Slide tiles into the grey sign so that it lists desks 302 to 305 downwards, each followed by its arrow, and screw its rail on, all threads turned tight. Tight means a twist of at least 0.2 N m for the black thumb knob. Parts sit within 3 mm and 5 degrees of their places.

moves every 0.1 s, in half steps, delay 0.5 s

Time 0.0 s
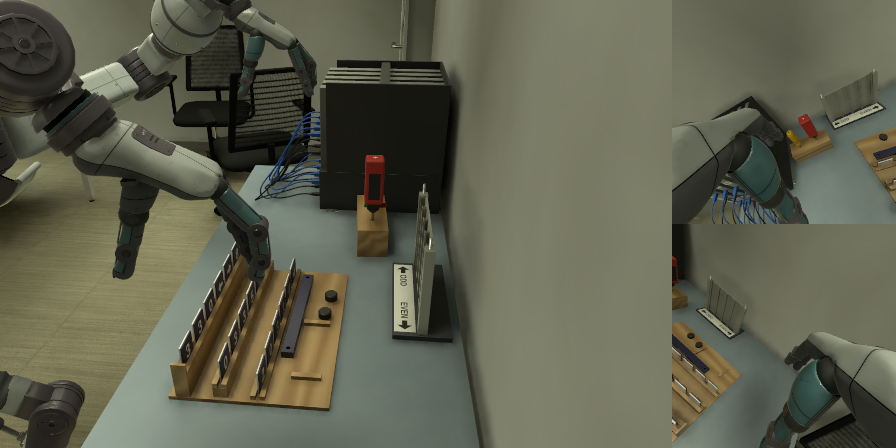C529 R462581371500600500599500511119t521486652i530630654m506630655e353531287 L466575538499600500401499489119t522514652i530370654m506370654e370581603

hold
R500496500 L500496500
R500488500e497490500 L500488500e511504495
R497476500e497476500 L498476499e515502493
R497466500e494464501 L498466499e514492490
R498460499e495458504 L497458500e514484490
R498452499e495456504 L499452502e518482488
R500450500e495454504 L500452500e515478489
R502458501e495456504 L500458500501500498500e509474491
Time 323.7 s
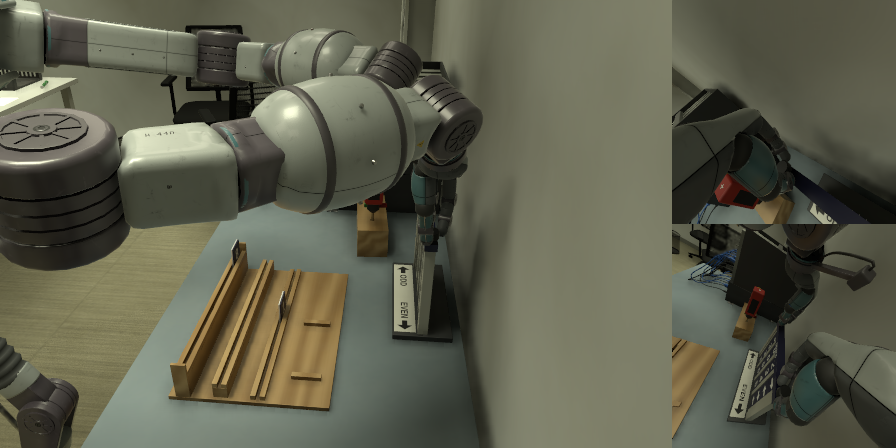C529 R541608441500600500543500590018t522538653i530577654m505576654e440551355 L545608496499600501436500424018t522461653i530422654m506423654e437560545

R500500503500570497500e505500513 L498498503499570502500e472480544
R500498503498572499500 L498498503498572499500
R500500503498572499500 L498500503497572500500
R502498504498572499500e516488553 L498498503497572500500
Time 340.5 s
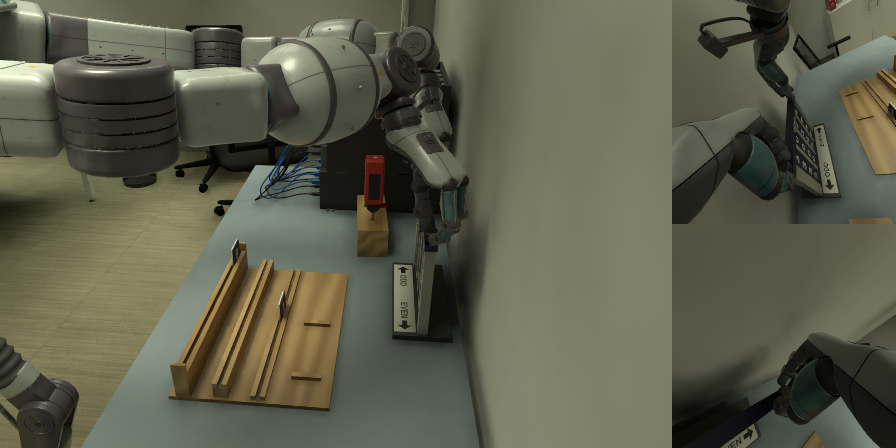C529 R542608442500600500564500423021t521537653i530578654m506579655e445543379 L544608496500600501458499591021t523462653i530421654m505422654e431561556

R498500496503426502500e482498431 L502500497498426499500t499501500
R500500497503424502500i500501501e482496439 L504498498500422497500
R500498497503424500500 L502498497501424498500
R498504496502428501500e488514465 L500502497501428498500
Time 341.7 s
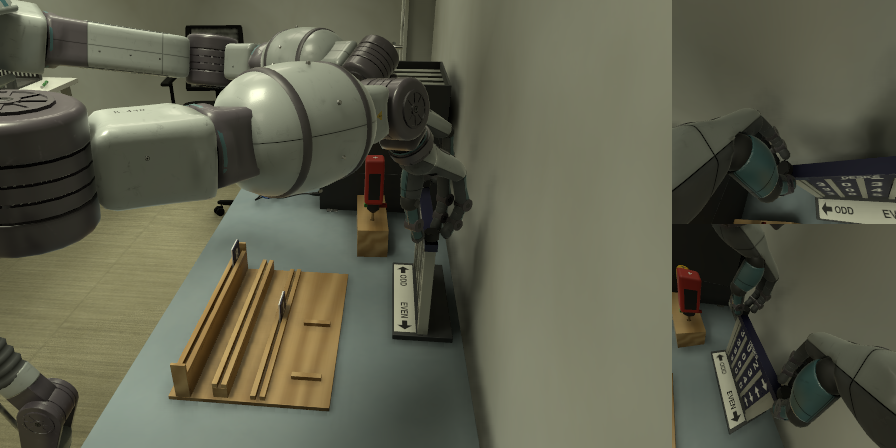C529 R540608441500600499575500567028t521534653i530582655m506582655e438546347 L544609496500600499411500455028t522466653i530418654m505418654e430565556

R500500500500470503500t500505500m500495500 L500500500503468502500t500495500i500504500m500505500
R500500500t500502499i500498499m500500499 Lt501499500i500499500m499500500
Rt500506498i500496498m500500499 Lt501496498i500501499m500501499
R500500500498508499500t500509497i500494498m500499499 L500500500500508500500t501492498i500503499m500501499
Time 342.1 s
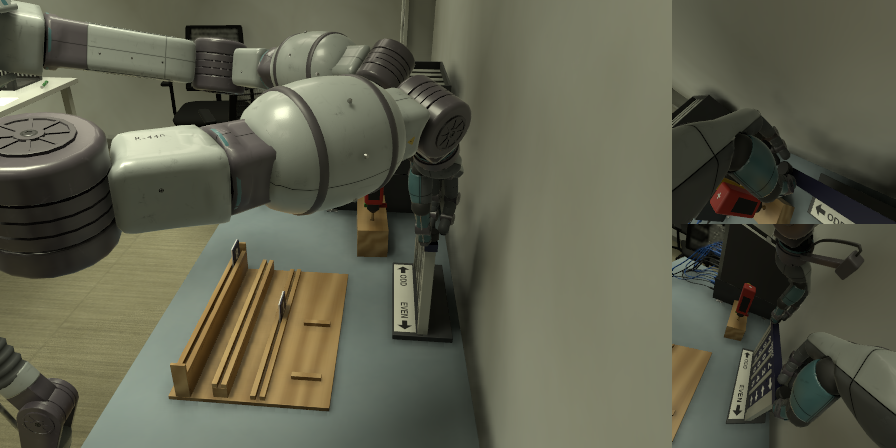C529 R540608441501600500537499593024t521535653i530579655m506580655e440553355 L545608496501600499440500420025t521464653i530419654m506420654e436566544

R502500501498532499500 L500500500500532500500t500495498i500502499e486494534
R500500503500556500500t500509498 L499500502500554500500t500496499i500502500
R500500503500566500500e488468448 L499498502500566500500t500496499i500502500
R500500503500566500500 L498500503500568500500t499494499i500503500
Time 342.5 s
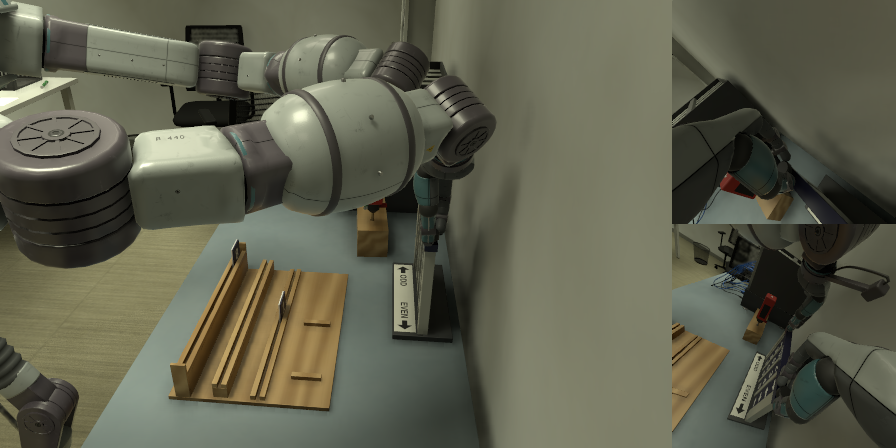C529 R540608441500600501524499597019t522537653i530576654m506578654e441553359 L545608496500600500452500412021t522462653i530421654m506422654e439566539

R500500503501564498500m500498499 L498500503497566500500t499493498i500503499m500502499
R502500501501564498500e495488482 L498500503497564500500i500504499e466494555
R502500501500566500500e500506497 L498500503498566499500t499492498
R503500502500570500500 L500500503498570499500t498492498m500503499e471482548
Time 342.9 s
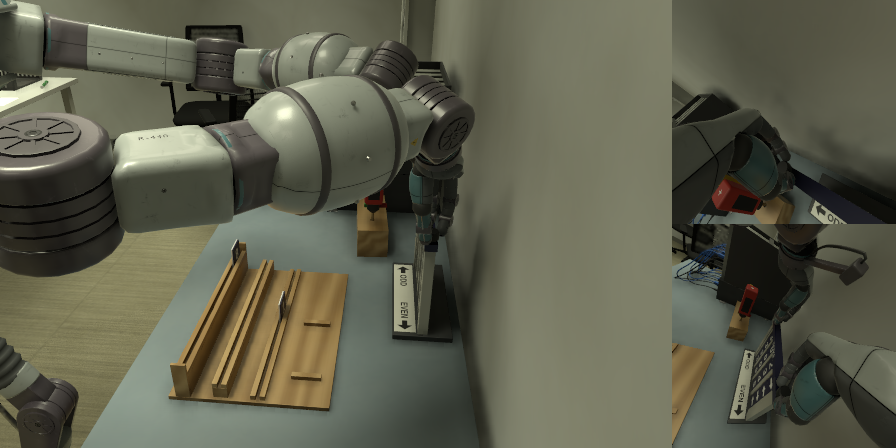C529 R540608441500600500550500587017t521538653i530575654m506577654e440552353 L545608495500600501430500428019t522461653i530422654m506423654e436565545

R503500502498572499500 L499500504499572502500
R503498502498572499500 L499498504497572500500
R503500502500572500500 L499500504497574500500
R503500502498572499500 L501500506497574500500
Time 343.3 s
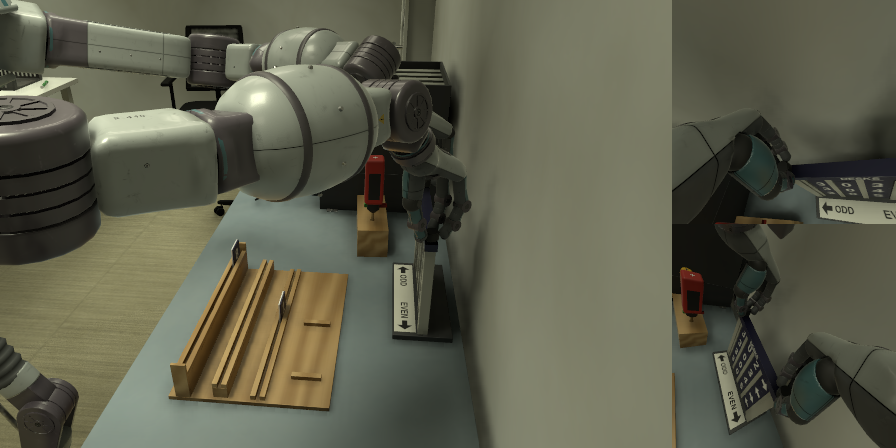C529 R540608441500600500588500548017t521539653i530575654m505577654e438546347 L544608495500600501403500475018t523461653i530423654m506423654e427564560

R503500500498574499500t503508498e517492566 L502500504497572500500e505498496
R503500500497574500500 L502500504497572500500
R504500501499572502500 L502500504500574500500
R504500501499572502500e514500588 L502502504500574500500
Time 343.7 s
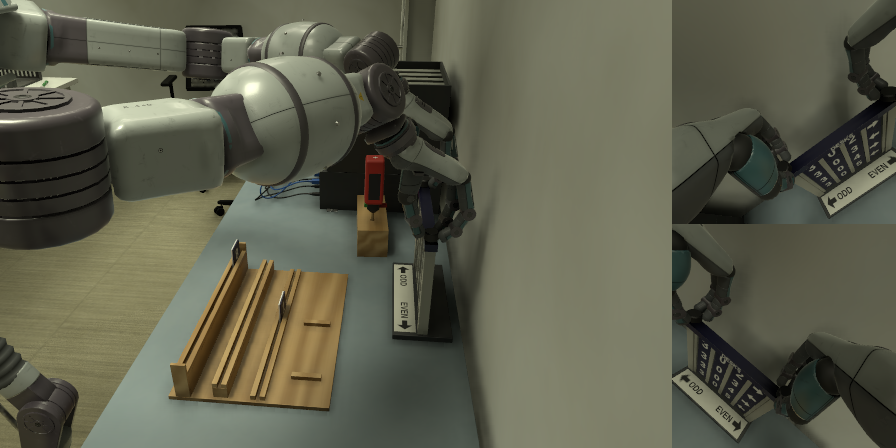C529 R541608442500600501600500497017t520539653i530575654m505577654e440545353 L544608495500600501404499528017t522460653i530423654m505423654e424562566

R503500500499578502500 L502502504499576502500
R503498500497582500500 L502502504500582503500
R502500501496570502500t501505499i500497499m500499500 L502502501500572503500t499496499i500503499m500502499
R502500501498538503500t500501500i500499500m500499500 L503502500499540502500t499500500i500501500m500501500
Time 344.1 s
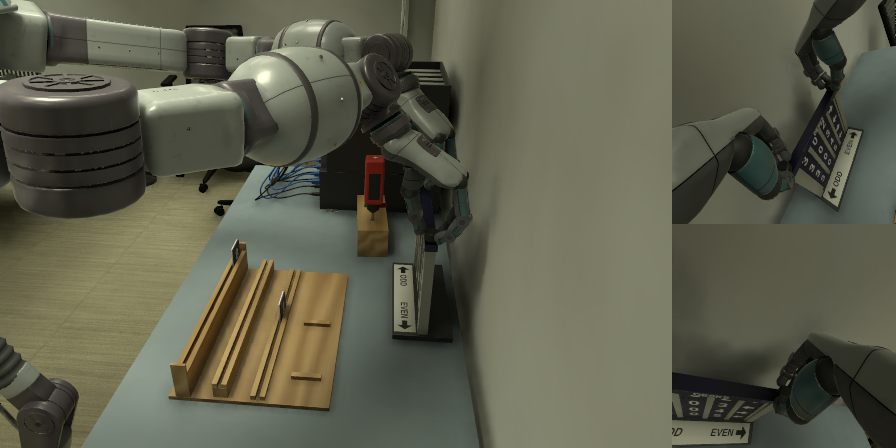C529 R541608442500600501588500452017t521539653i530575654m505577654e443544363 L544608496500600500427500569017t522460653i530423654m505423654e425562564

R499498502499512502500t500499500i500501500m500501500 Lt500501500i500499500m500499500
Ri500501500 L500500500502500501500
R499500502t500499500i500502500m500501500 Lt499501500i500499500m500498500
Rt500499500m500501500 Li500499500
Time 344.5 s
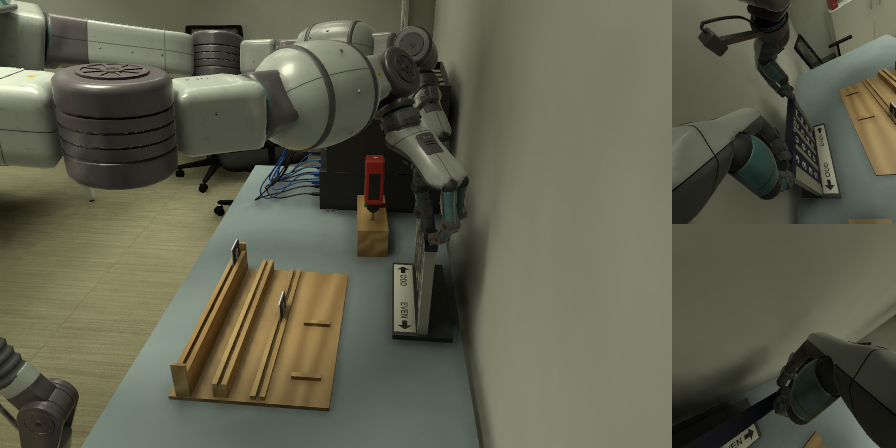C529 R542608442501600501544500410017t521538653i530575654m505577654e445546388 L544608497501600500481500598017t522460653i530423654m505423654e435562548

Rt500497500i500504500m500503500 Lt499503500i500497500m500497500
Ri500503500m500504499 Lt500503500i500497500
Rm500502500
R500500500500494500500i500502500 L500500500500496500500t500502500
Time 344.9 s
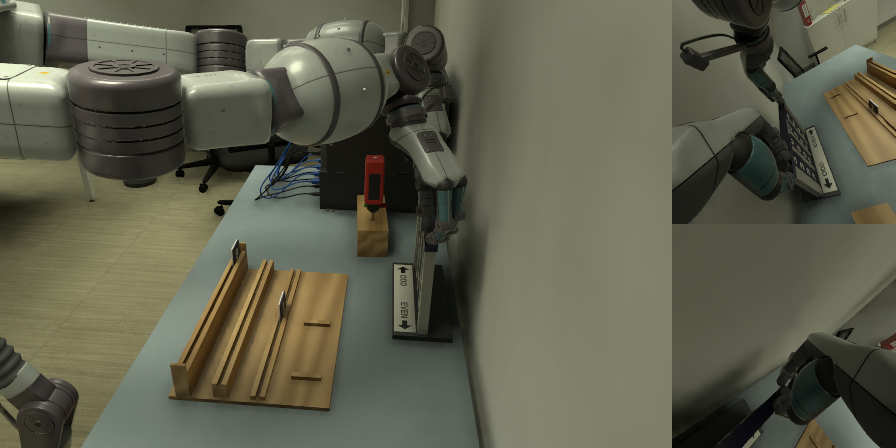C529 R542608442500600500539500408020t521537653i530576655m505579654e445546391 L544608497500600500486500599020t523462653i531421654m505422654e437561546

R500500500500474500500e501490464 L501500498500476500500i499500500e483502532
R498500499500454500500m501500500 L500500497500452500500m500499500
R496498499500436500500i499501500 L498498499498436499500
R494502501502426501500e492494404 L498498499500426497500
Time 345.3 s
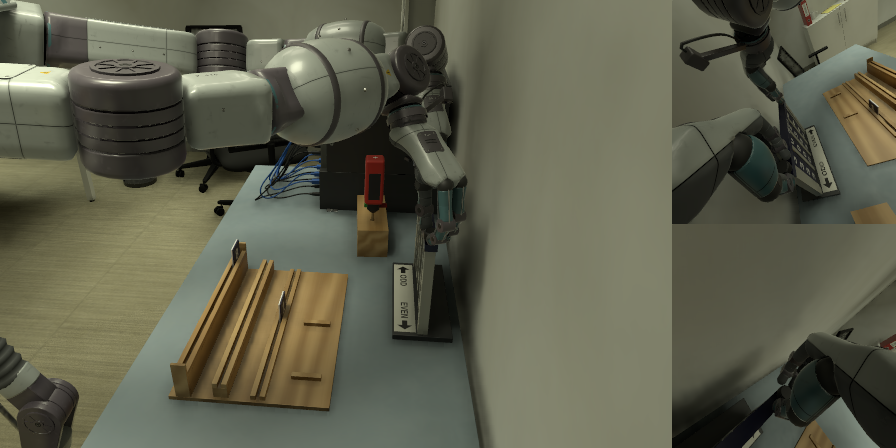C529 R542608442500600500539500408026t521534653i530580655m505582654e445546391 L544608497500600500486500599026t522465653i531418654m505419654e437561546

R497500500502424501500 L498498499500424497500
R498500499503424500500 L500498497500426497500
R497504498503426500500e485500414 L500502497498426499500
R497502498502426501500 L502498497500426497500
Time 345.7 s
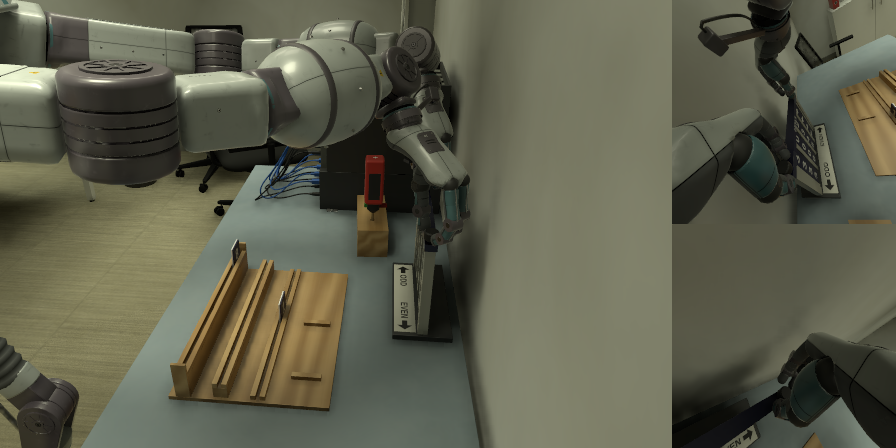C529 R542608442500600499560499420027t521534653i530581655m506582654e445545384 L544608496499600501463499593027t522466653i530418654m505418654e433562552

R498498499502424501500e484496435 L503498500500426497500
R498500499504424501500e483494441 L501498498500424497500
R500498497504424501500 L501498498500424497500
R498500496503428500500 L502500497501428498500
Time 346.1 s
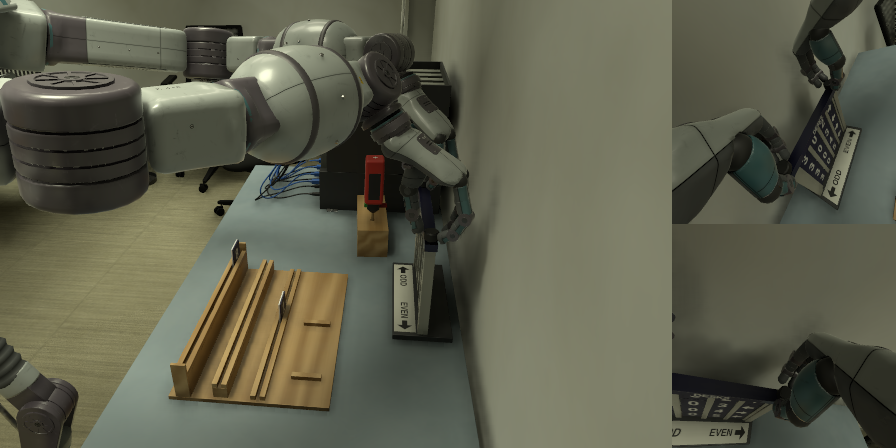C529 R541608442500600499593500463027t521534653i529582655m506582654e443544365 L544609496499600501420499559028t522466653i530418654m505418654e425562563

R500502497502432501500 L501504498502432501500
R501502498503434502500e495522489 L503502500502434501500
R501498498503434502500 L503500500503434500500
R500500497502434501500 L502500501503434500500
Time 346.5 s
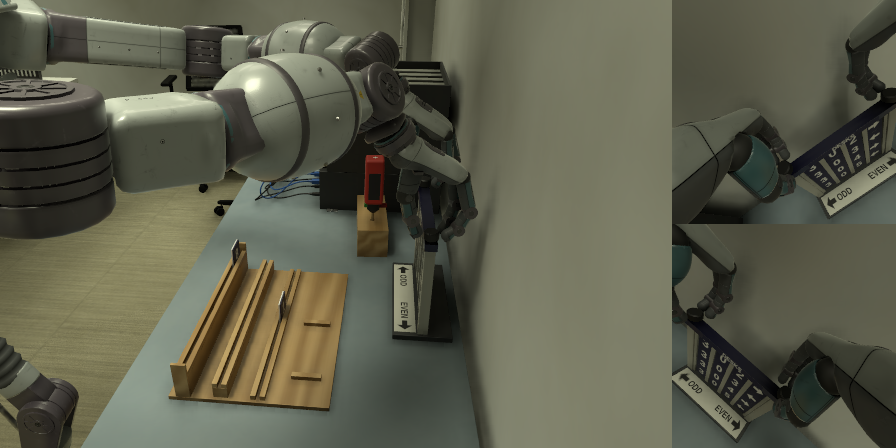C529 R541608442500600499598500518027t521534653i529582655m506582654e440543352 L544608496500600499400500508028t522466653i530418654m505418654e424561565

R501498498503434500500 L503496500503436500500
R501500498502436501500t500502500i500497500m500498500 L501500498502438501500t499498500i500502500m501502500e535498436
R501502498502440501500t500505500i500495500m500496500 L500502500503440502500t499495500i500505500m501504500
R500500500502452501500i500495500 L502498501503450502500
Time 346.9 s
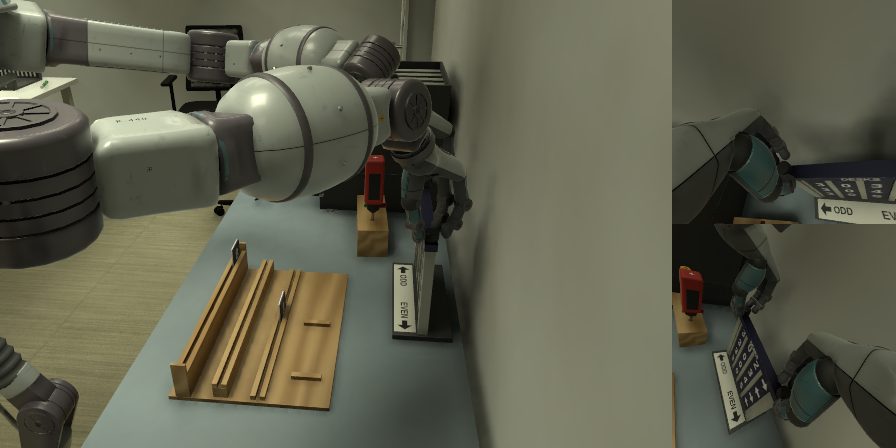C529 R540608441500600499577501563027t521534653i529582655m506582654e438546347 L545609496500600499409499458028t522466653i530418654m505418654e429562559

R497504500499474502500t500501500i500496500m500496500 L498502499502474501500t500496500i500505500m500504500
Rt500501499i500499499m500501500 L498500499502492501500t501500500i500501500m500499500
Rt501505499i500497499m500501500 L499500502t501497499i500503499m499500500
R500500500500512500500t501509498i500496499m500499500 L499500502502512501500t501494498i500504498m500500499
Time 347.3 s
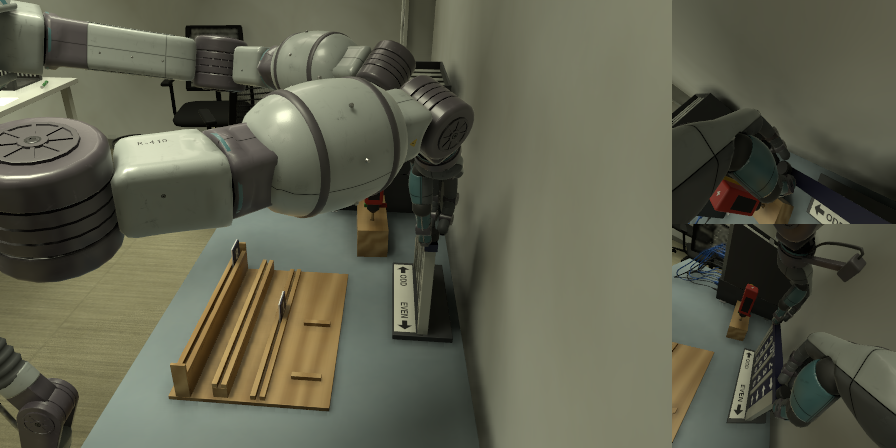C529 R541608441501600500534499594024t521536653i529579655m506580654e440554356 L545608496501600499442500419024t521464653i530420655m506419654e437564544

R502500501500538500500t501509498i500495499m500498499e491488457 L500500500500538500500t500496499i500502499
R500498503500560500500t501509498i500495499m500497499 L497498500500558500500t500496499i500503499m500501500e471494563
R500498503500568500500 L496498502500566500500t500495499m500501500
R500498503501566498500i500494498 L498498503499568502500t499494499i500504499m500502500
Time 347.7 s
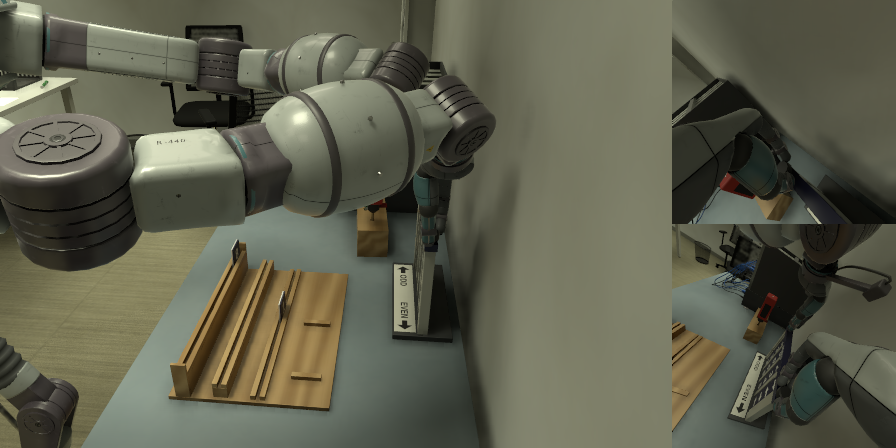C529 R540608441500600500523500597021t521537653i529576654m506579654e441554360 L545608496500600500452500412021t521462653i530423655m506421654e439564540

R500500503501564498500t501509498 L499500502497566500500i500505499
R500500503501564498500 L498500503498564499500t499493498i500506499e466494555
R502500504500566500500e502480501 L498500503498566499500t499492498
R502498504500570500500 L499500504497570500500t499491498m500502500e471480548
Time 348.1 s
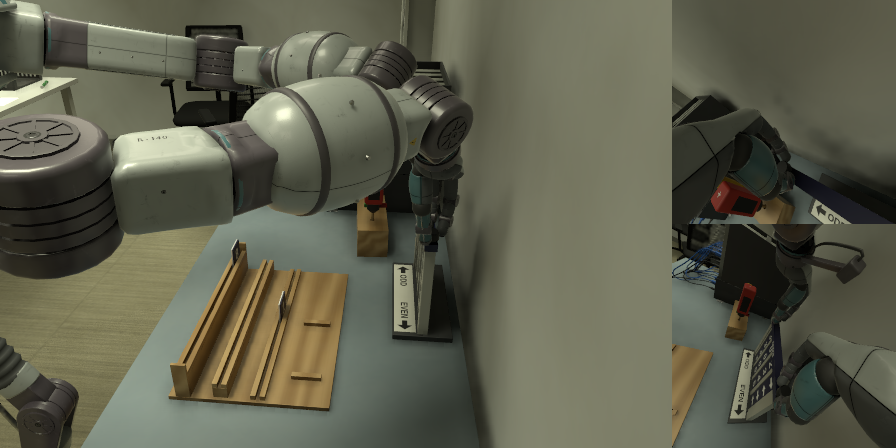C529 R540608441499600500552501585018t521538653i530576654m506578654e439552352 L545608495500600501428501430019t522461653i530423654m506421654e436564547

R503500502500572500500 L499500504497574500500i499506498m500503499
R503498502498572499500 L499500504497574500500
R503498502498574499500e514486549 L499500504497572500500
R503498502498574499500 L501500506498572499500
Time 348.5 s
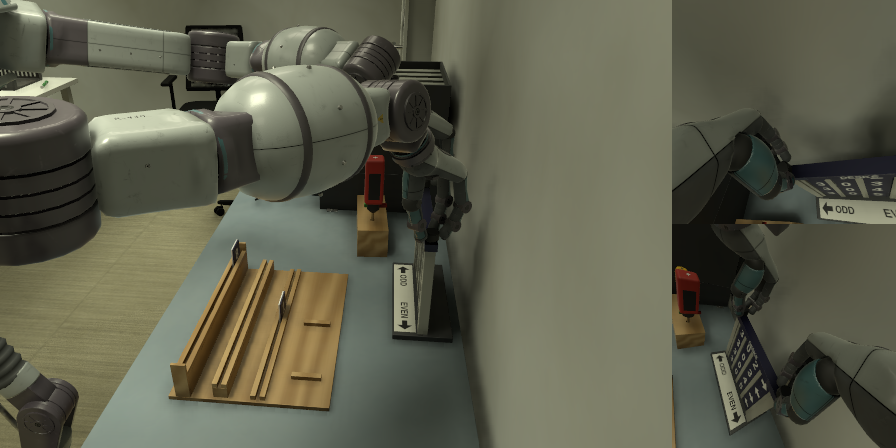C529 R541608441500600500589500546018t521539653i530575654m506578654e438545347 L545608495500600501403500478018t522461653i530424655m506422654e427562560

R503498502497572500500 L501500506498574499500
R503500500499572502500e518496576 L501502506499574502500
R503498500499574502500 L501502506499572502500
R503498500497576500500 L502502504499574502500
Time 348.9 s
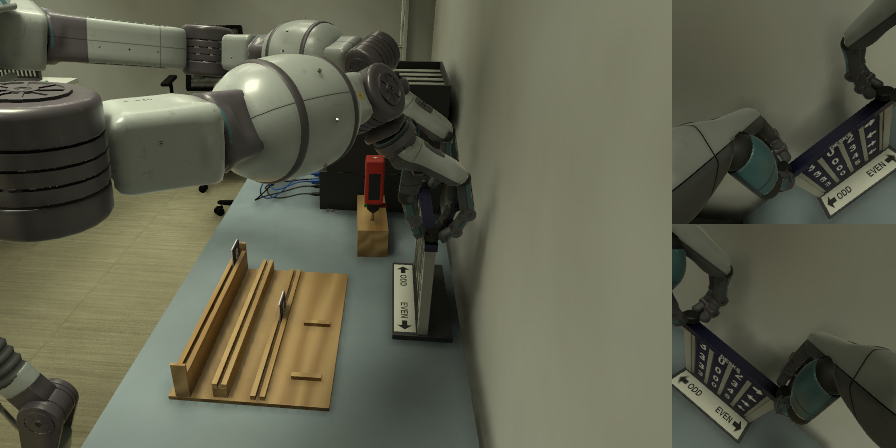C529 R541608442500600501600500502017t520539653i530575654m506578654e440543351 L544608495500600501403499524017t522461653i530424654m506423654e424560565

R503498500497578500500t503509498e511506603 L502502504499578502500
R503498500499582502500 L502502504499582502500
R502498501499566502500t502505499i500497499m500499500 L503502502500566500500t499496499i500503499m500501500
R500500500496532502500t499500500i500501500m500499500 L502502501502532501500t500501500i500501500m500501500
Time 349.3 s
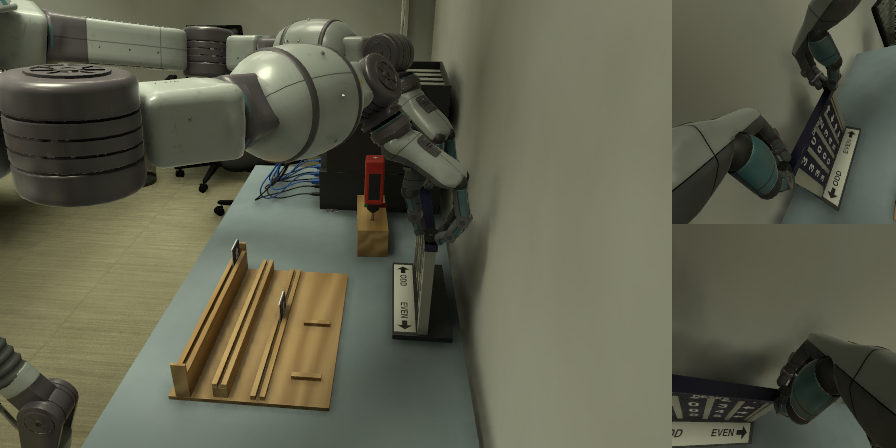C529 R541608442500600501583501444018t520539653i530575654m506578654e444542368 L544608496500600501434500575017t522461653i530424654m506423654e426562562

R499500502496496502500t500499500m500501500 L502502501502496501500i500499500m500499500
R497500500499466502500t500499500i500501500 L501502498502466501500t499501500e479502537
R496502502502444501500t500499500i500501500e501486422 L501502498500446500500i500499500m500498500
R496502502502432501500t500498500i500502500m500501500 L501500498498432499500t500501500i500499500m500498500
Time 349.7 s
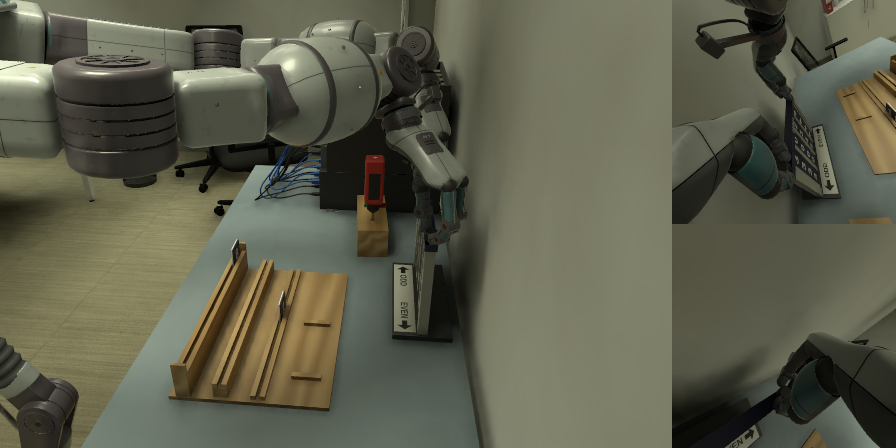C529 R542608442501600501546501411017t521539653i530575654m506578654e445544384 L544608496501600500478501598017t522460653i530424654m506423654e433562552

R496502499500424503500t500496500i500503500m500503500 L500498500498424499500t500504500i500496500m500496500
R496500499502424501500t500497500e488494406 L500498497500424497500m500498500
R497498500502426501500i500503500 L501498496500426497500e470500540
R496500499502426501500 L500500497500426497500e479520522
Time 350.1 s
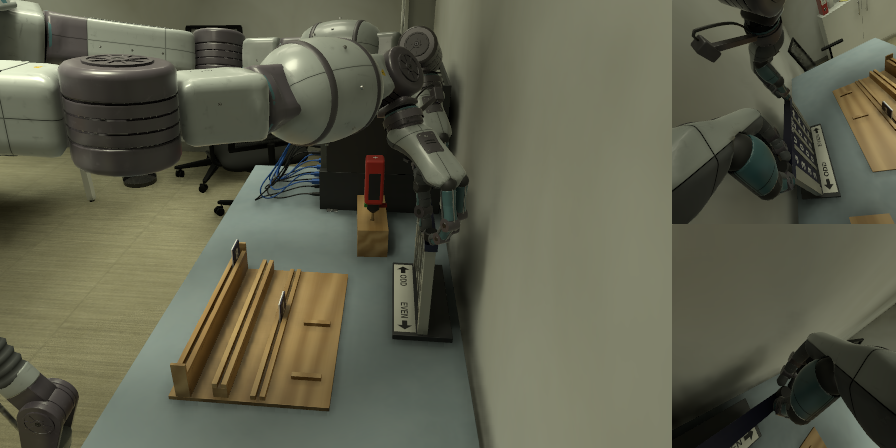C529 R542608442501600500559499419021t521537653i530576654m506579654e445543382 L544608496500600501464499593021t522463653i530422655m506421654e432561554

R496504499503424502500t501500500i500502500 L501500498498426499500
R498502499503424502500e481496433 L502500497500424497500m500499500
R500498497503422502500e484490447 L502496497500422497500
R497498498503426500500 L501498498501426498500
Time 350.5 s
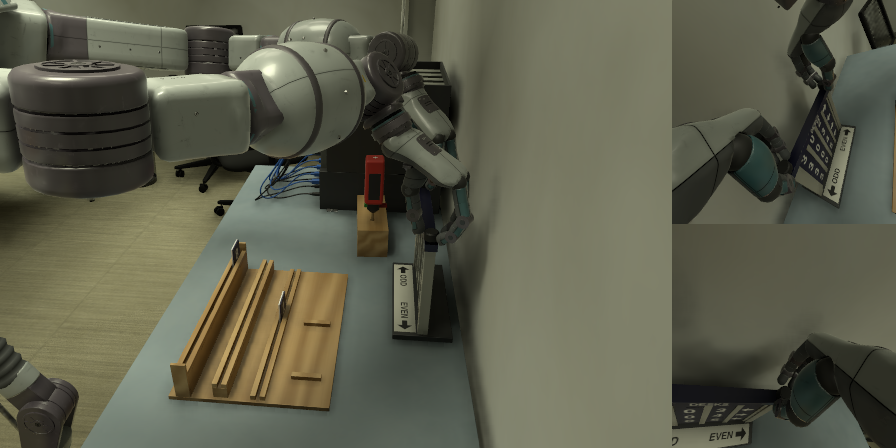C529 R541608442500600499592499462027t520534653i530580654m506582654e443541364 L544608496499600501420499561028t522466654i530418655m505418654e425561564

R498502496504432501500 L501500498501432498500
R500502497503434502500 L504500498501434498500
R501502498502434501500e496524495 L504500498503436500500
R500500500502436501500 L503500500502436501500
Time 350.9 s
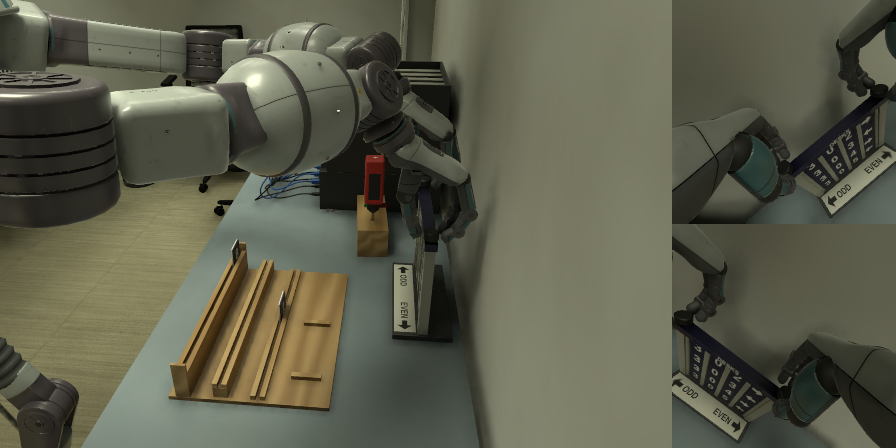C529 R541608442500600499600500510028t521534653i530581654m506582654e441541353 L544609496499600500401499516029t522466653i530418655m505418654e424563565

R500500500503436502500i500501500 L501500498502436501500
R498500499503434502500t500501500 L501500498502434501500t500499500
R500502497502438501500t500504500i500498500m500497500 L501498498503436500500t500495500i500504500m500503501e535498436
R501500498502442501500t500505500m500495500 L501498498503440500500t500494500i500505500m500504501
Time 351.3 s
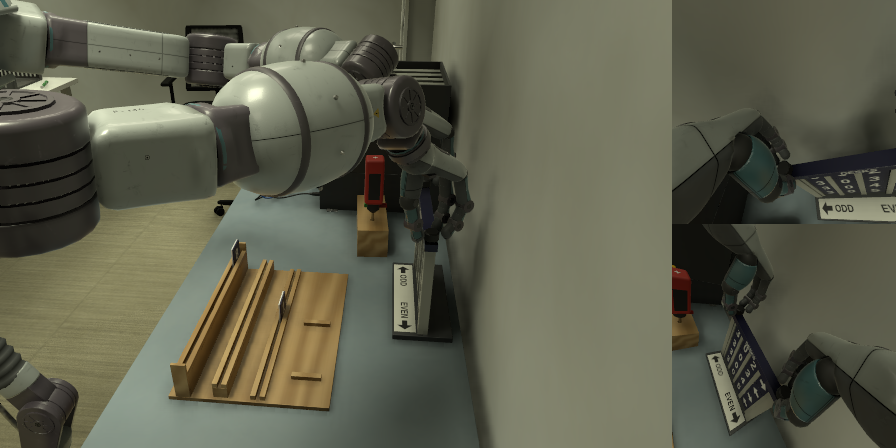C529 R540608441501600499579500562028t521534653i530581654m506582654e438545347 L545608496500600499408500461029t522466653i530418655m505418654e429565557

R500500500500458503500t500505500i500497500 L500498500502458501500t500494500i500505500m500505500
R499500502499480502500t500504500i500497500m500496500 Lt500499500i500501500m500501500
Rt500499500i500497501m500497500 L499500502502496501500t500496499i500503499m500502499
Ri500497500m500500501 Lt500492498i500505499m500502499
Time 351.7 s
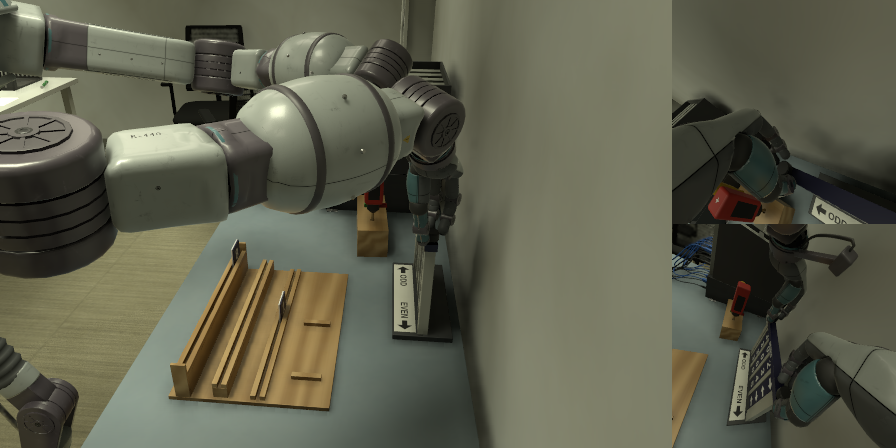C529 R540608441501600500542500591027t521535653i530582654m506582654e439552353 L545608496500600499436499423027t522465653i530418655m505418654e436566545

R500500503500520500500t500504499i500501500m500499500 L500502500502518501500t501490497i500506498m500503499
R502502501500546500500t501509498i500499499m500499499e488484450 L500500500502544501500
R499500502500562500500t501510498i499499499m500498499 L497500500500562500500t500490497m501503499
R498498503500566500500t501510498i499496499m500497499 L498500503498568499500e465494571
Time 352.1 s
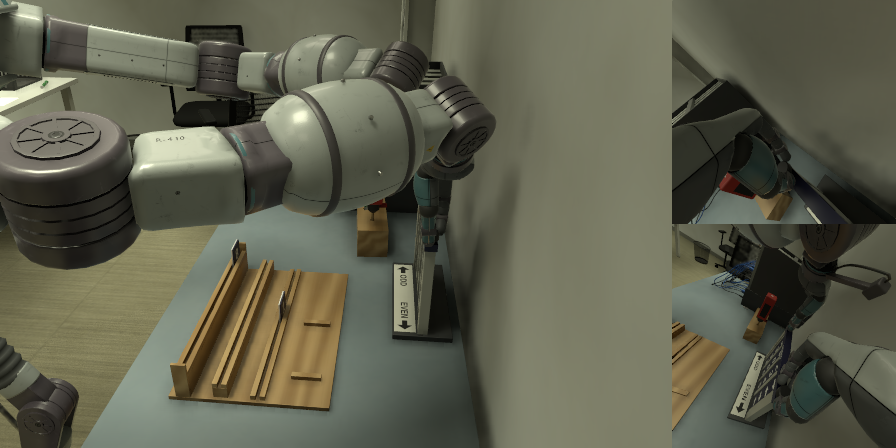C529 R540608441500600500523500597020t522538654i530578654m506577654e441554359 L545608496500600499452500413020t522462654i530422655m505421655e438566540

R498500506501566498500i499495499 L498500503498568499500t500491498i499506499
R501498506501564498500 L499498502497566500500m500503499
R501498506501564498500t502509498e497498490 L499498502497564500500
R501498506501568498500 L500500503498568499500e470484550
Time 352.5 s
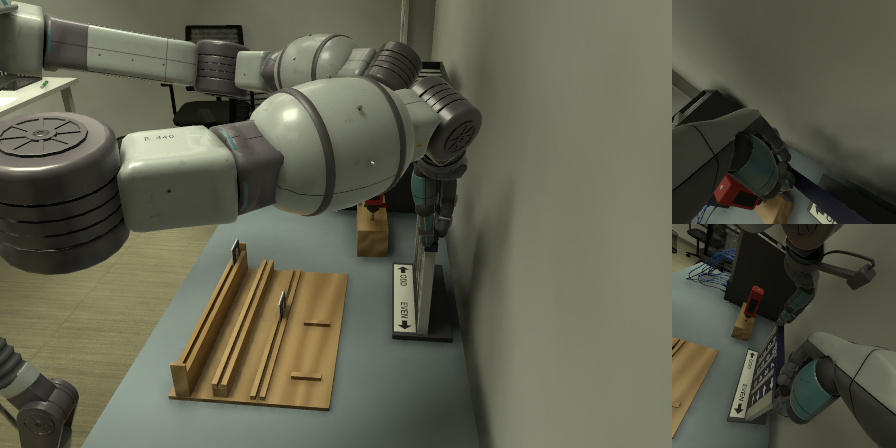C529 R541608441500600500544501590019t521539653i530578654m506577655e440552355 L545608495500600501435500424017t522460653i530423654m505423654e437566543

R502498504501572498500e506500516 L499500504498572499500
R504498505498572499500 L499500504497572500500
R504498505498572499500 L499500504497572500500
R505498503498572499500e516488553 L499500504497574500500
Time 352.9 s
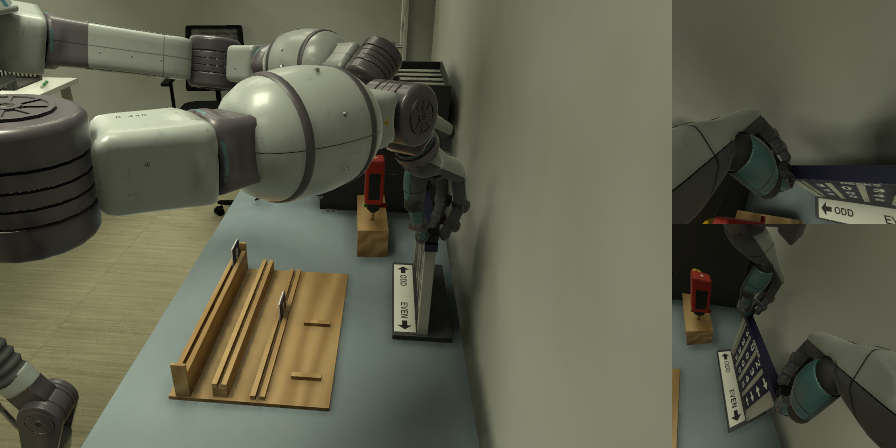C529 R541608441500600500581500559018t520539653i529578654m506577655e438545347 L545608495499600501407500464017t522460653i530423655m506423654e430565556

R505498503497572500500 L499500504497574500500
R505498503497574500500 L502502504497572500500
R503498502497574500500e517498580 L502502504500572500500
R503498502497572500500 L502502504500574500500
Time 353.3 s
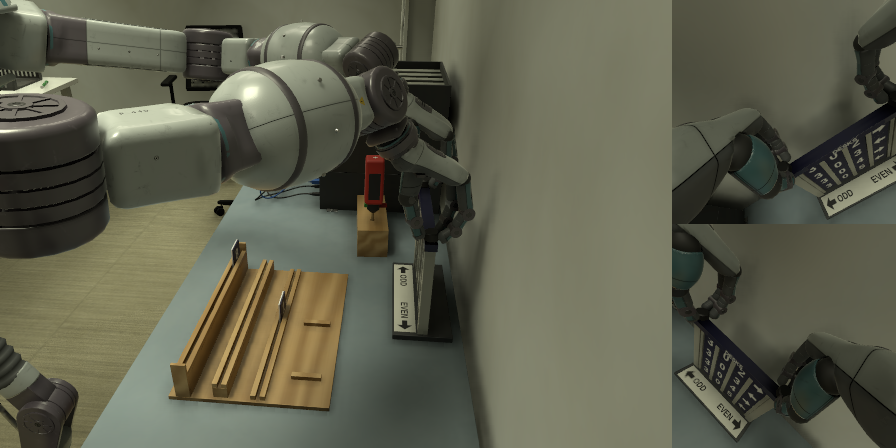C529 R541608441500600501600500504018t520539653i529578654m505577655e440545351 L544608495500600501402500521017t522461653i530424655m506423654e424563565

R504498501497574500500 L502502504499576502500
R504498501497580500500e509502609 L502502504499580502500e547490433
R504498501497582500500t503508498 L503502502500580503500t499492498i500505498m500502499
R503498502497556500500t501503499i500499499m500499499 L502502501500556503500t500497499i500502499m500501499
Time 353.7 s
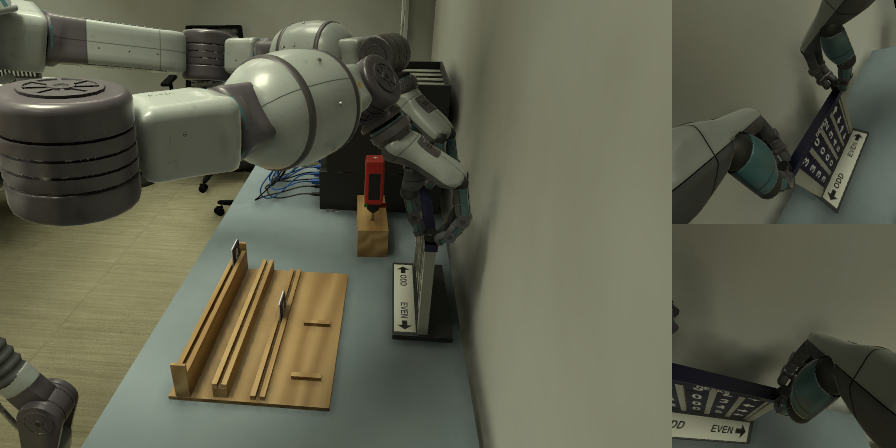C529 R541608442500600501588501452018t520539653i529577654m505577655e443545365 L544608496500600501427500568017t522460653i530423655m506423654e425563563

Rt500499500i500501500m500500499 Lt500501500i500501500m500501500
Rm500500499 Li500499500m500499500
R500498500499500502500t500499500i500501500m501500500 Lt500501500i500499500m500499500
Rt500499500i500501500m500501500 Lm500498500
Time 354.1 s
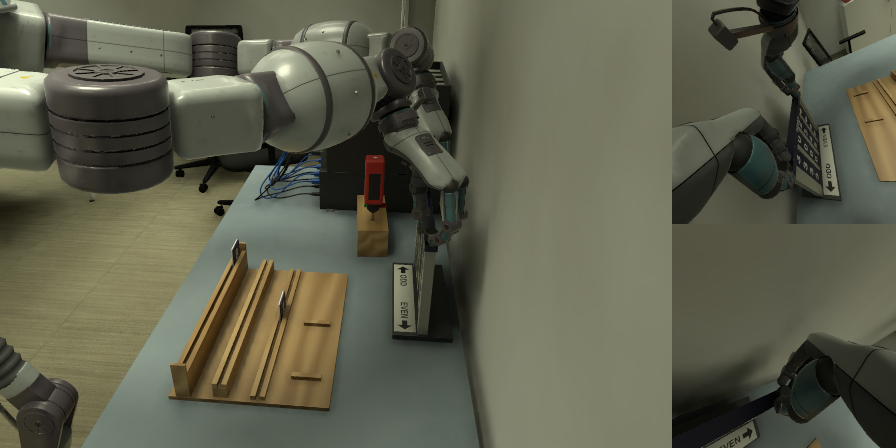C529 R542608442501600501554501416018t520539653i529577654m505577655e445546380 L544608496501600500469500595017t523460653i530423655m506423654e431563554

Rt500498500i500503500m500502500 Lt500502500i500497500m500497500
Rt500496500i500504500m500504500 Lt499505500i500495500m500495500
Ri500503500m500504500 Lm500497500
Rt501497500i500501500 Lt499503500i500498500
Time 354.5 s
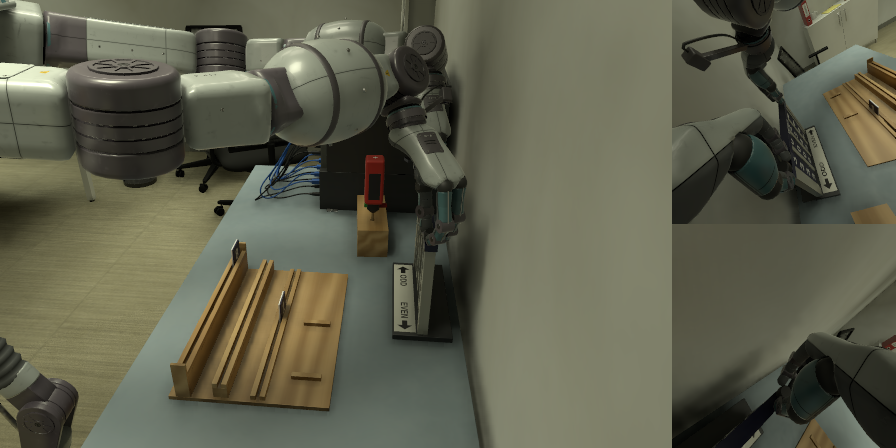C529 R542608442501600501539500408021t520537654i529578654m505578655e445546390 L544608496500600500485500599020t523462653i530422655m505422654e437561546

R499500502500486500500t501499500m500501500 L500500500500486500500
R499500502500464500500t501500500m500499500 L500500500500464500500t499500500i500501500
R498500499500444500500t501501500e500490420 L500500500500444497500
R496498499500430500500 L500496497500430497500e454504573
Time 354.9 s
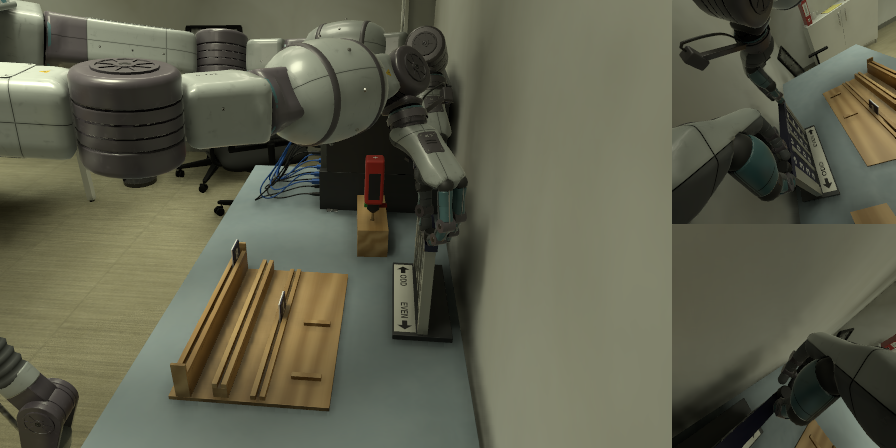C529 R542608442500600500539500408028t520534653i529582654m505582655e445546391 L544608496500600500485500599028t522466654i530417655m505418654e437561546

R496498499502424501500 L497496498498424499500
R496500499503424500500 L500496497500424497500
R497504498503426500500e486500412 L501502498500426497500
R498502499502426501500 L502500497500428497500e480504525
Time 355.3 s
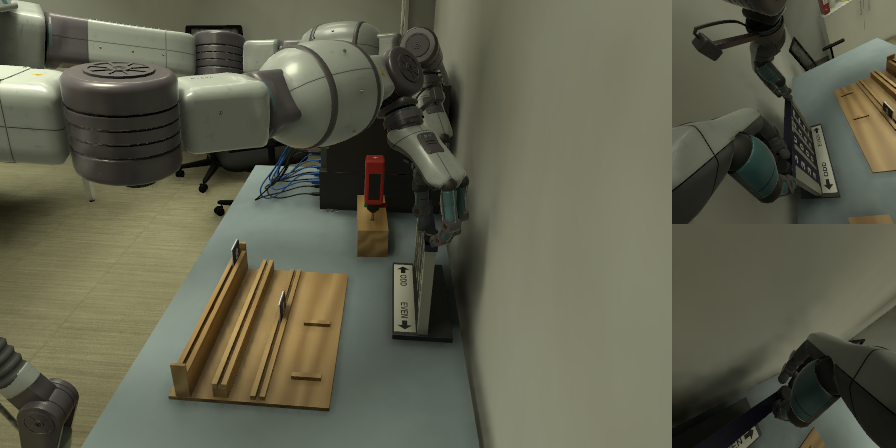C529 R542608442500600500560500420029t521533653i529582654m505583655e445545382 L544609496500600501463499593029t521467654i530418655m505418654e432563553

R498498499502426501500 L503498500500426497500
R497500500504424501500e483496437 L501500498500424497500
R497502498504422501500 L501498498500424497500
R498498496503426500500 L502496497501426498500
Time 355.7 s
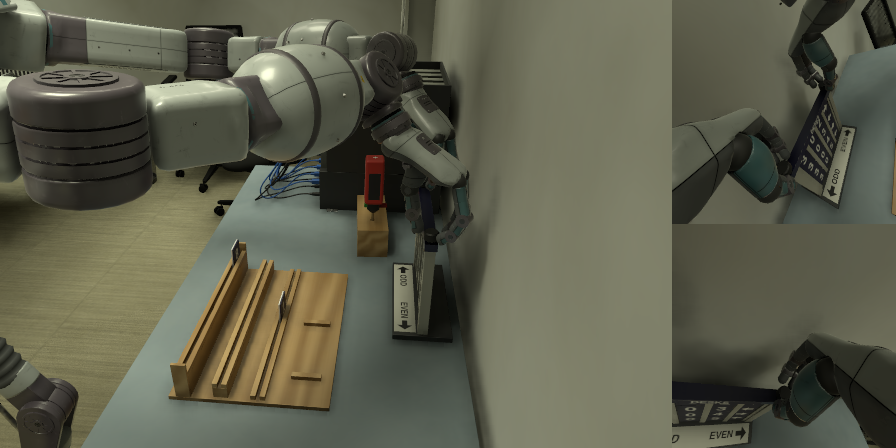C529 R541608442500600499593499463028t521534653i529582654m505582655e443544363 L544609496499600501419499559029t521467654i530418655m505418654e425562564

R500502497502430501500e490514473 L502500497501430498500e525500468
R501500498503434502500 L503500500501432498500
R501500498503434502500 L503500500502434501500
R500502497502434501500 L502500501502436501500
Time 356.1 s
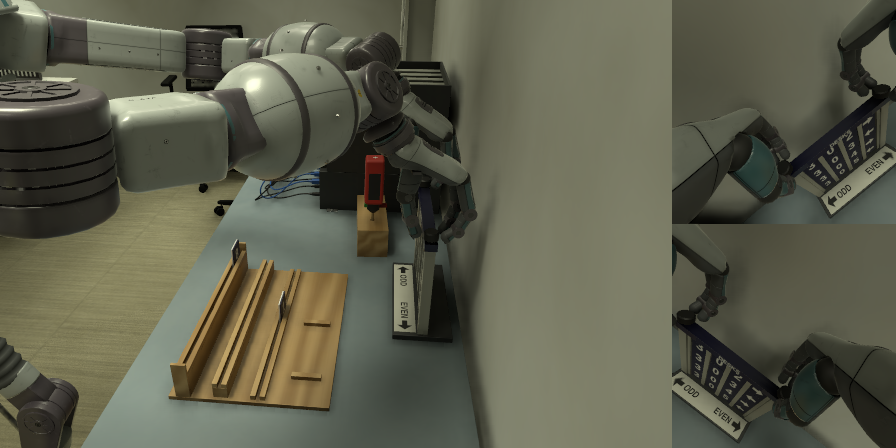C529 R541608442500600499598500519028t521534653i529582654m505582655e439543350 L544608496500600500400500508029t521467654i530418655m505418654e424563565

R501500498502436501500 L501500498502436501500e535498444
R500500500502436501500t500502500m500498500 L501500498502436501500t500498500i500501500
R500500500502438501500t500505500i500497501m500494500 L503500500502438501500t500494500i500505500m500504501
R500502500502444501500t500506500i500496501 L502502501503442502500
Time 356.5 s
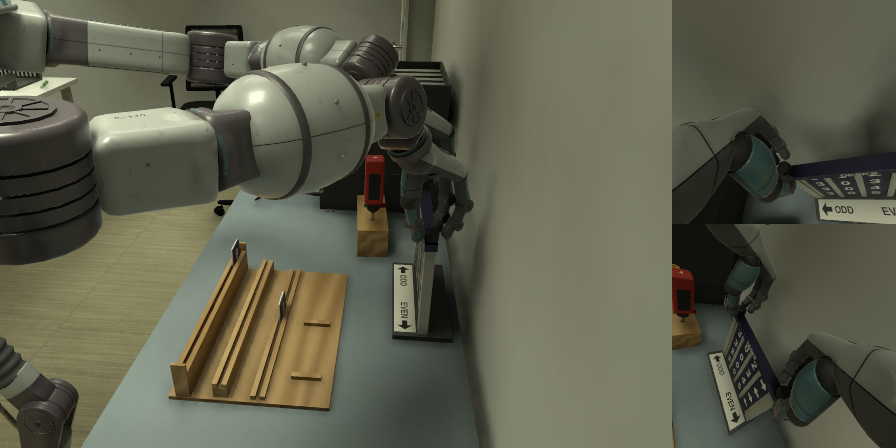C529 R540608441500600499577500564028t521534653i529582654m505582655e438547347 L545608496500600499409500458029t521467654i530418655m505418654e429564557

R501502498502462501500t500505500i500495500m500495500 L500500500503462502500t500494500i500505500m500505500
R500500500t500502499i500498499m500499499 Lt500498499i500501499m500501499
R499500502497498500500t500505498i500497499m500499499 Lt500496499i500503499m500501499
R500500500497504500500t500509497i500496498m500498498 Lt501493498i500504499m501501499
